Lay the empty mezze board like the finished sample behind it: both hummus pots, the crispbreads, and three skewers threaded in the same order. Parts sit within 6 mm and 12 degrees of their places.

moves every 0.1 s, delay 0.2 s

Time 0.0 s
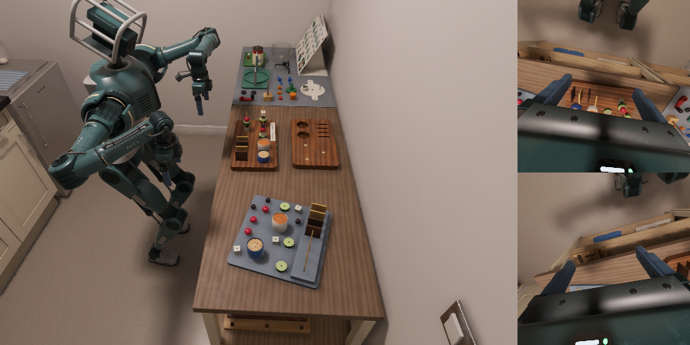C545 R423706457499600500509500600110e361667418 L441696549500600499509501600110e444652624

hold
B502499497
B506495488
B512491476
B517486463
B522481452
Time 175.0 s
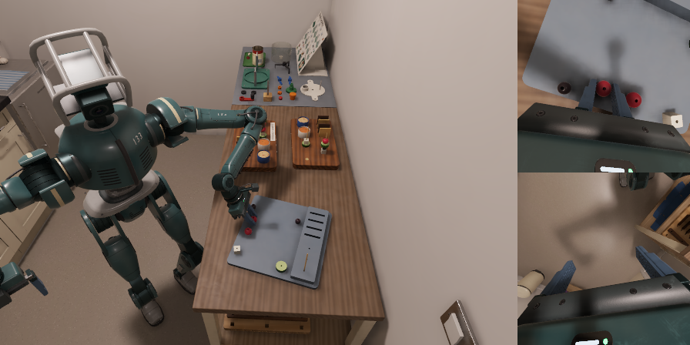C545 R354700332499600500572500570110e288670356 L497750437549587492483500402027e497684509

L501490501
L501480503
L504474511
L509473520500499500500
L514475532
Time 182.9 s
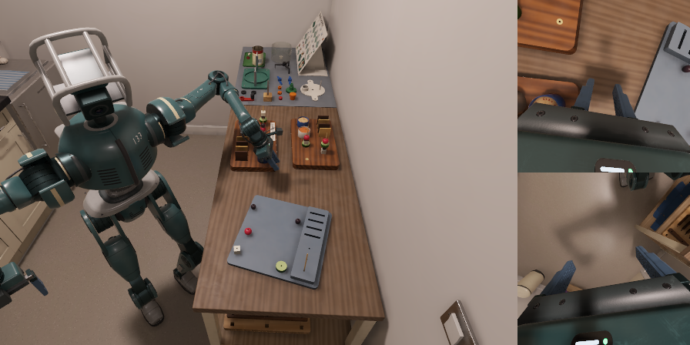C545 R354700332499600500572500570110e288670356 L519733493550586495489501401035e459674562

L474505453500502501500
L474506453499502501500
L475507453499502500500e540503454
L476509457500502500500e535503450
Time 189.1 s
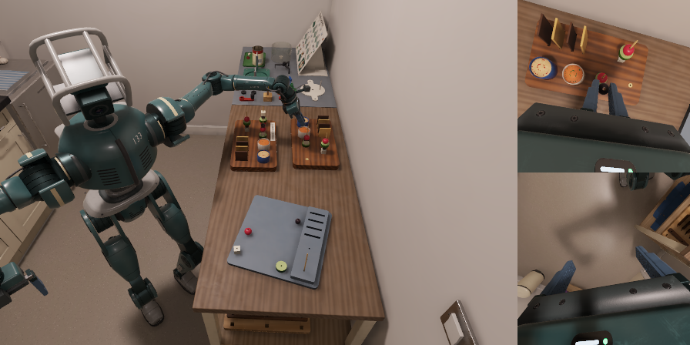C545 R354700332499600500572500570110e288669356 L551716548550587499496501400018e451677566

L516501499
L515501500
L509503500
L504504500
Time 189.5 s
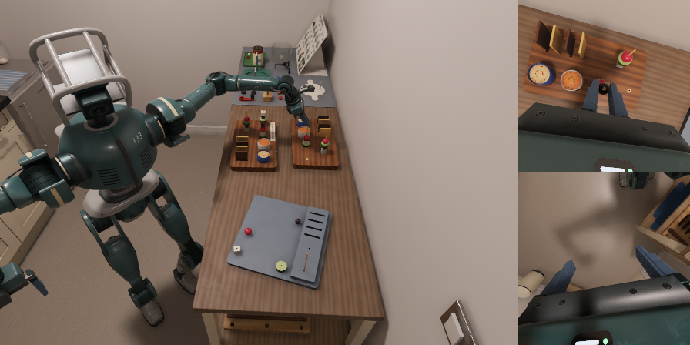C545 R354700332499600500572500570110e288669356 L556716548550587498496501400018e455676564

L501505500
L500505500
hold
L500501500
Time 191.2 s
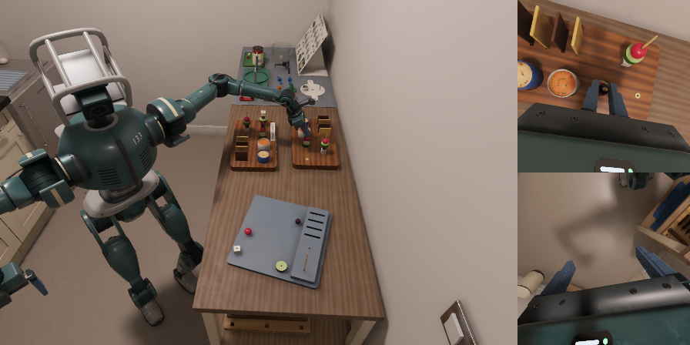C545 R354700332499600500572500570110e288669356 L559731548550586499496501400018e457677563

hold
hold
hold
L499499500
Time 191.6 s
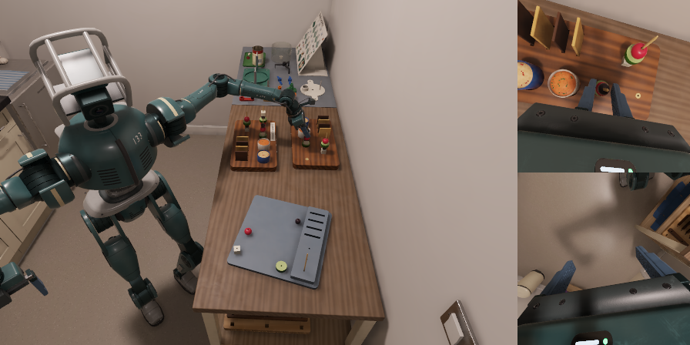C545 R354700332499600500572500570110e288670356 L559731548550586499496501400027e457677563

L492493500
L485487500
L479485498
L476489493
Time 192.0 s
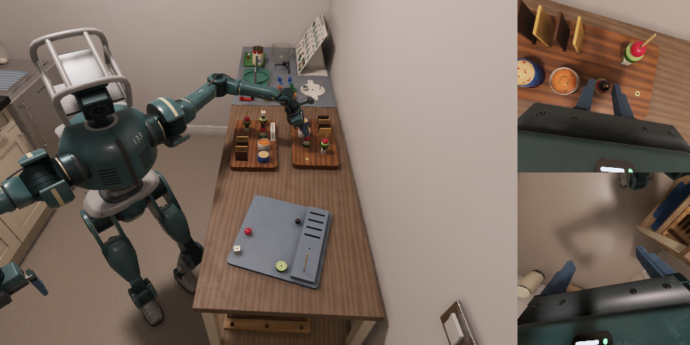C545 R354700332499600500572500570110e288670356 L556729548550586499496501400031e456677563

L474500481500501500500
L475512469e486501505
L477518460499502501500e494501502
L480516455499502501493e500501500
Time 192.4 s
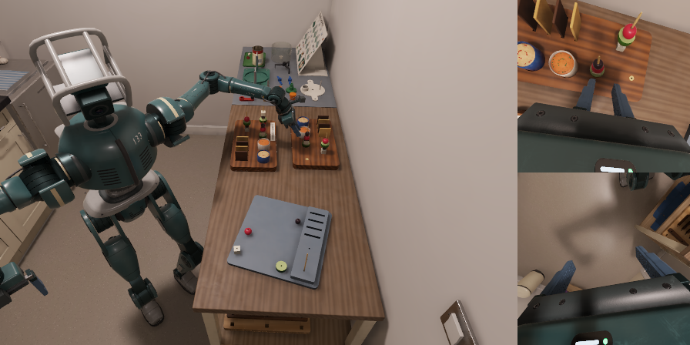C545 R354700332499600500572500570110e288670356 L546727542551586498495501400031e448676567

L484512451500503500500e510500496
L488508447500503500500e518500493
L493505447500503500500e524500490
L496503446
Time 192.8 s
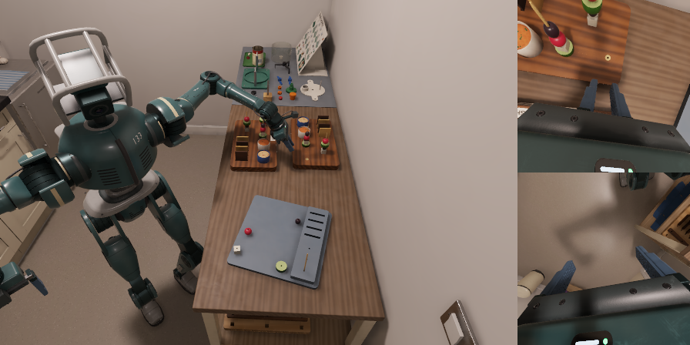C545 R354700332499600500572500570110e288669356 L538733522550586496492501400024e448677567

L497501446500502500500
L497501446500503501500
L498501447500503501500
L498501447499503500500
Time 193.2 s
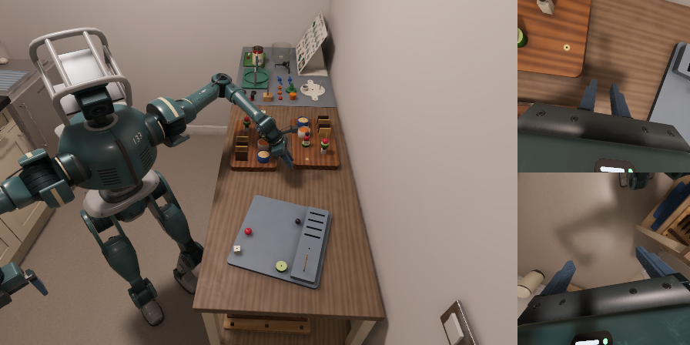C545 R354700332499600500572500570110e288669356 L536734499550586495488501401024e460676561

L497501446499503500500
L497501446500503500500
L498501447
L498501447500502500500
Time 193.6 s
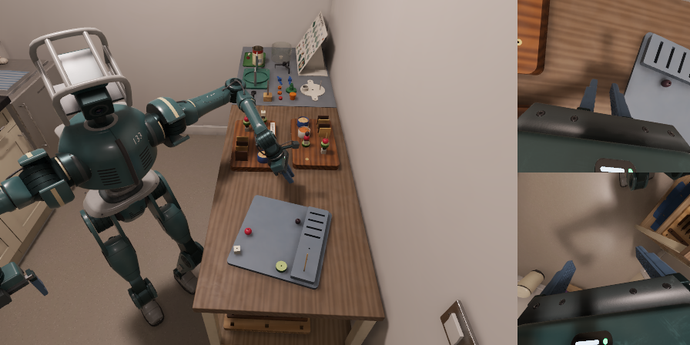C545 R354700332499600500572500570110e288669356 L535735475549587492484500401024e476675549

L497500446500503500500
L497500446500503500500e525497455
L497501446500503500500e522496453
L498501446499503499500e517498453
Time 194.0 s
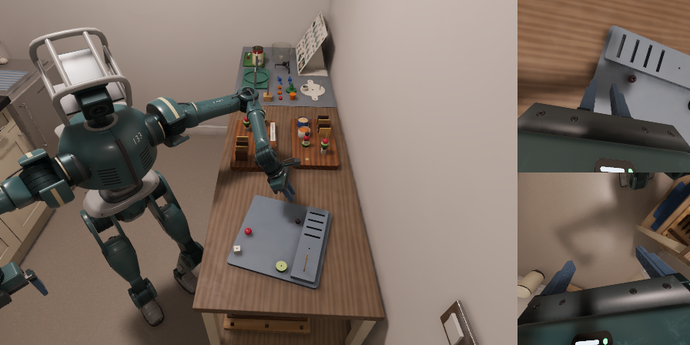C545 R354700332499600500572500570110e288669356 L534735451549587491480500402024e489676531

L497501446
L497500447500502500500
L497501446500503500500
L497501446500503500500
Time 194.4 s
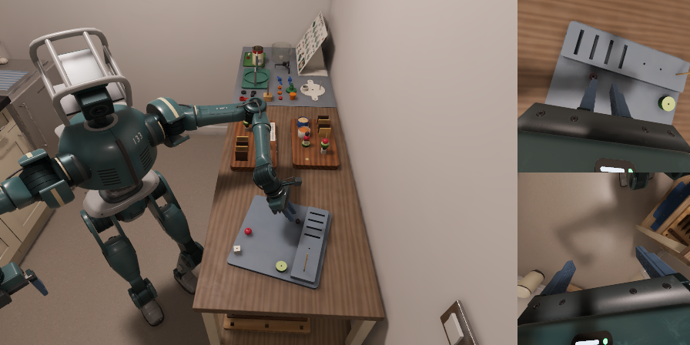C545 R354700332499600500572500570110e288670356 L532736428549586489477500403024e497675510

L497501447500503500500
L498501447499503500500
L500503448499503500500e492501451
L502505451500503499500
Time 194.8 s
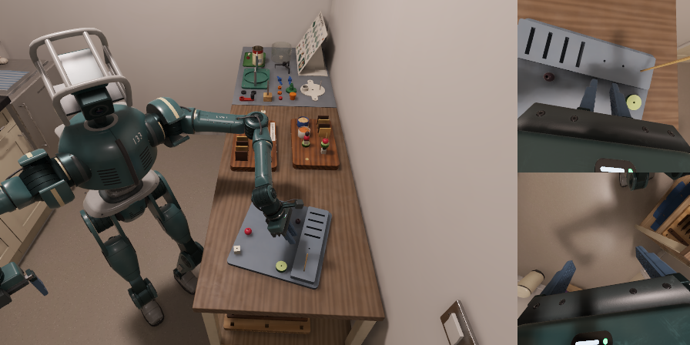C545 R354700332499600500572500570110e288669356 L531736404548587487473500404024e498676488

L505507464
L508510480
L507507492499500500500
hold
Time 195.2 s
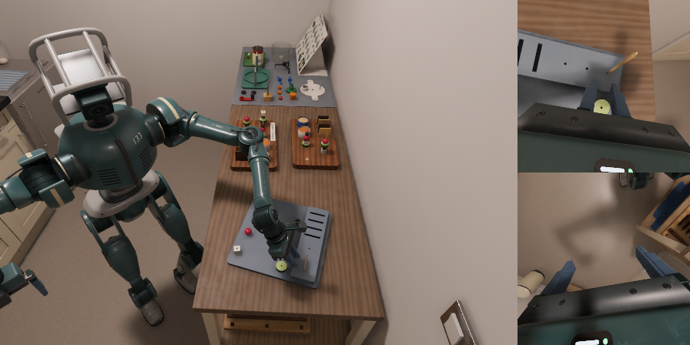C545 R354700332499600500572500570110e288669356 L532739386548586486470501405024e494678468

hold
hold
L507503498500500500491
L513507496
L514508495
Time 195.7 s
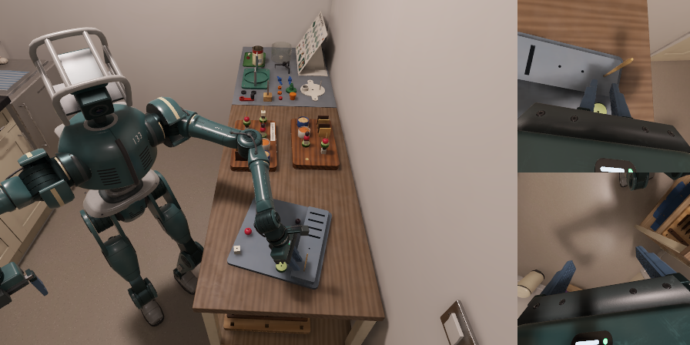C545 R354700332499600500572500570110e288669356 L534740385548586485470500405024e493679465

L512505496
L507502497
hold
hold
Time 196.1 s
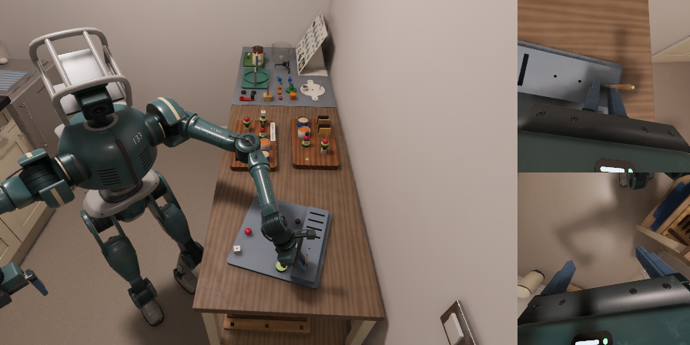C545 R354700332499600500572500570110e288669356 L539743383548587485470500405015e491681461

L500500500500500500485
hold
hold
hold
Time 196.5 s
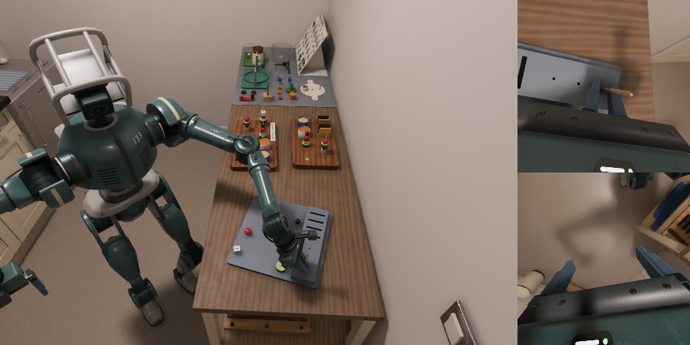C545 R354700332499600500572500570110e288669356 L540743383548586485470500405012e491681461

hold
hold
L500491500
L500482501
L501477507
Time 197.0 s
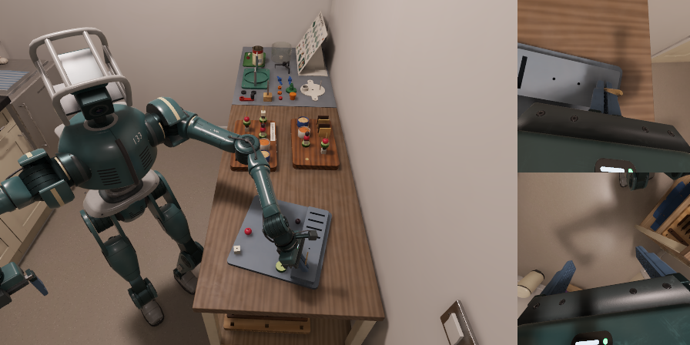C545 R354700332499600500572500570110e288669356 L540743382548586485470500405003e491681461

L502477516
L503479531500498500500
L504481545500497500500
L504486553500497500500
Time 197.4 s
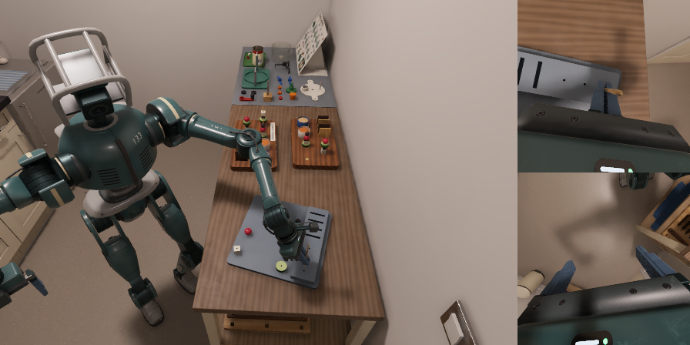C545 R354700332499600501572500570110e288669356 L540734386548586485470500405003e493677465

L504489554500497500500
L505493556501497500500
L505497556501497501500
L505500556501497501500
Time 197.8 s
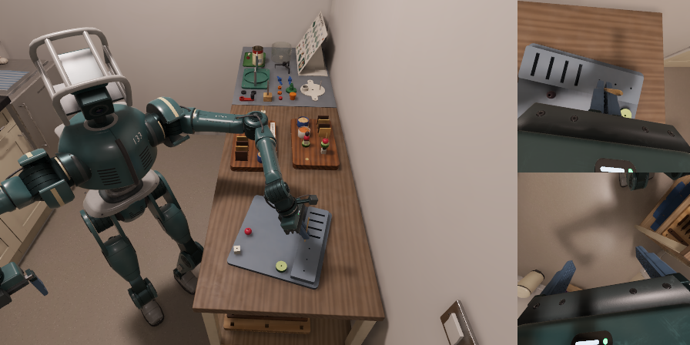C545 R354700332499600501572500570110e288669356 L542728407549586487474500403003e498673487

L505500557500497500500
L505500556500497500500
L505500555500496500500
L505500556500496500500
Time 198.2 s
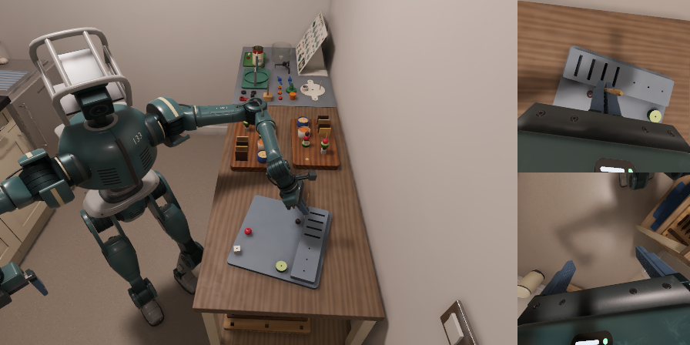C545 R354700332499600501572500570110e288669356 L544727432550586489478500402003e497673510

L504500555500497501500
L504500555501497501500
L505501555501497500500
L505501555500497500500
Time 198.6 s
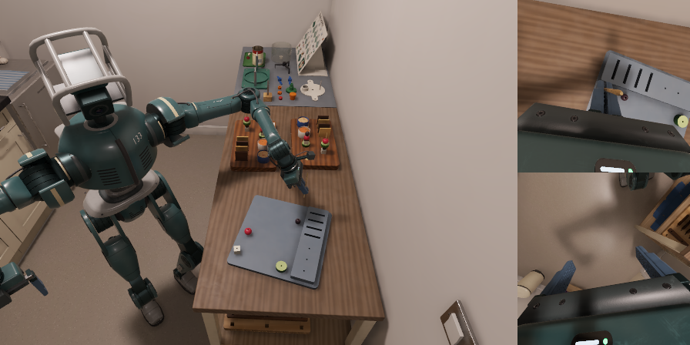C545 R354700332499600501572500570110e288669356 L546726456550586491483500401003e490674530

L505500557500497500500
L505500556500497500500
L505501555500497500500e472505527
Re501502499 L505503556501496500500e472507524
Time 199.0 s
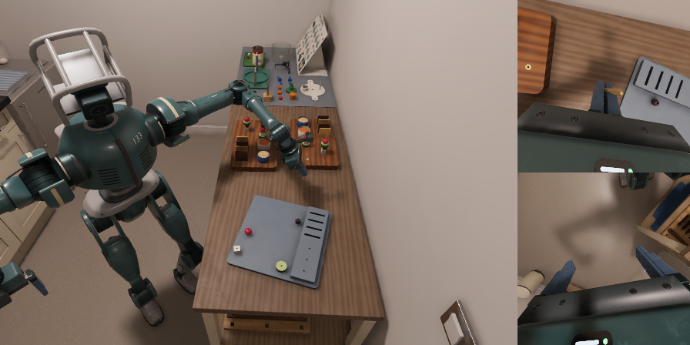C545 R354700332499600501572500570110e288669356 L548727480550586494488500401003e479675546

L505505556500496500500e472506521
L505507554500497500500
L504512551500497500500
L503517540
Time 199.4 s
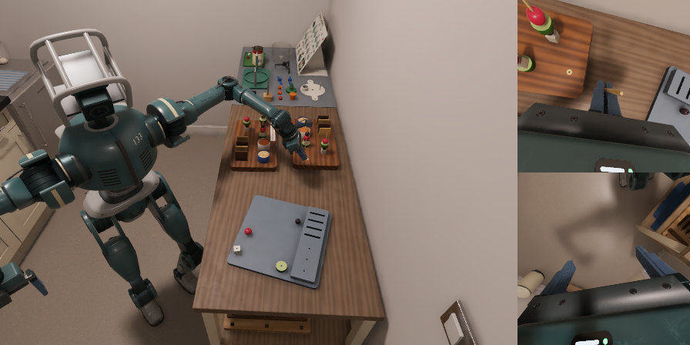C545 R354700332499600500572500570110e288670356 L550728505550586497493500400003e467677557

L502518526
L501515513
L500511504
L500506500
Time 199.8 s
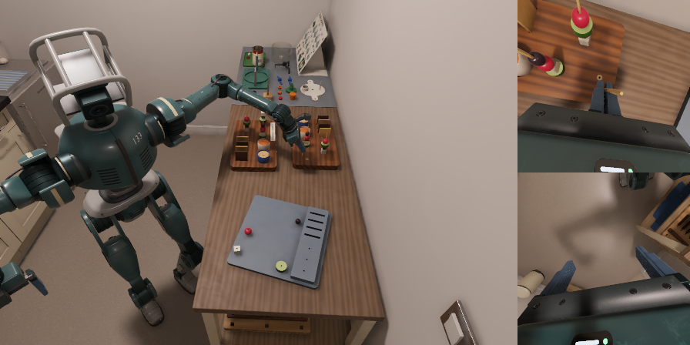C545 R354700332499600500572500570110e288670356 L551733521550586498496500400003e460677561

hold
hold
hold
hold
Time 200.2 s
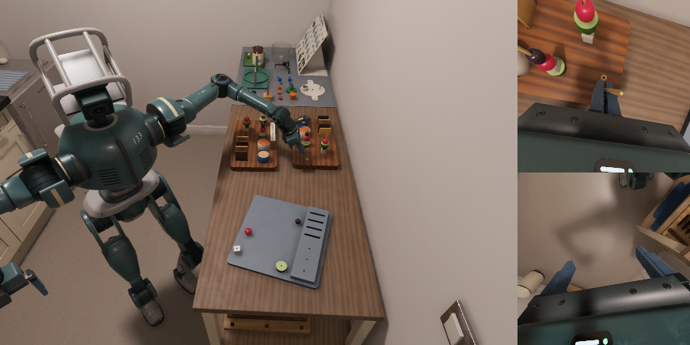C545 R354700332499600500572500570110e288669356 L551737524550586498496500400003e459677562

hold
L500500499
hold
L500500499
hold
L500500500500499500500
L502500500
L508501500
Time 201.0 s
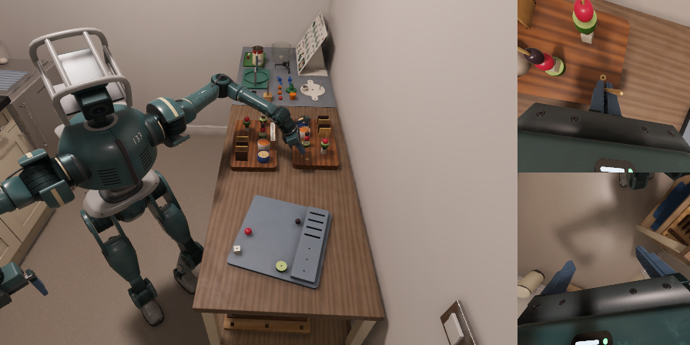C545 R354700332499600500572500570110e288669356 L551737523551586498496500400003e460677561

L515502499
L514504499
L510505500
L505506500
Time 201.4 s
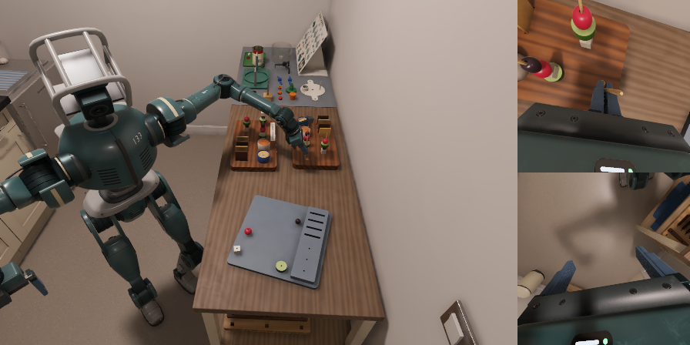C545 R354700332499600500572500570110e288669356 L556738523550586498497500400003e462677560

L501506500
L500504500
hold
hold
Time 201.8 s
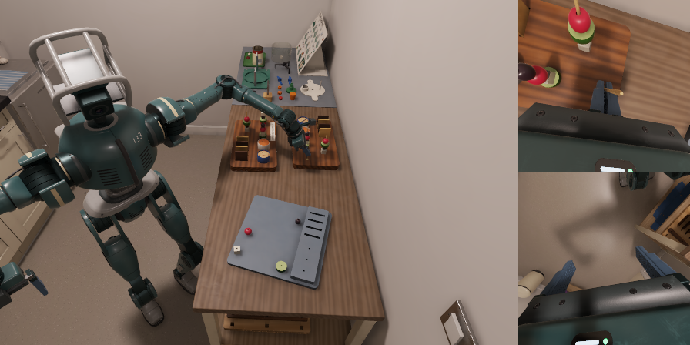C545 R354700332499600500572500570110e288669356 L557740523551586499497500400003e465676558

hold
L500505500
L500510500
L500511500
L500508500
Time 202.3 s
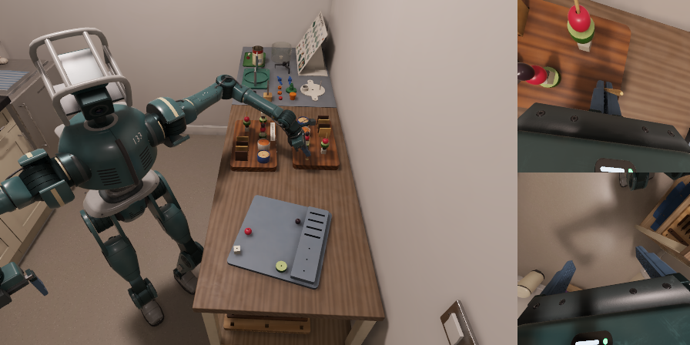C545 R354700332499600500572500570110e288669356 L557741523551586499497500400003e465676558

L500504500
hold
hold
L500501500500500500519
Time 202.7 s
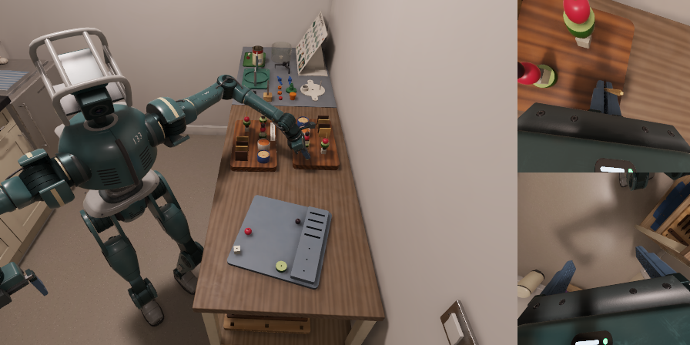C545 R354700332499600500572500570110e288669356 L557744523551586499497500400003e466676557

hold
hold
hold
hold
hold
